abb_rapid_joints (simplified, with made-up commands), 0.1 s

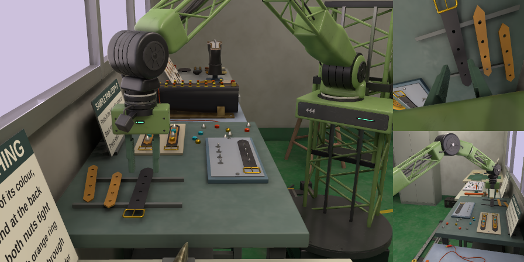R joints 2 56 63 0 61 -41, 1081 -45 848, -1 0 -100, 62 -78 0, 39. Torso joints 553. Base. Camera 1618 527 1181, -74 -60 -30, -63 78 0
MoveAbsJ [2.5,56.5,63.0,-0.1,60.9,-40.7], v10, fine, tool0;
g_MoveTo 39.2;
Set_torso [553.4];
Set_base [0.0,0.0,0.0];

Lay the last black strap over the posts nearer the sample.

MoveAbsJ [2.6,57.2,61.5,-0.2,61.4,-40.8], v80, fine, tool0;
Set_base [0.2,0.1,0.0];
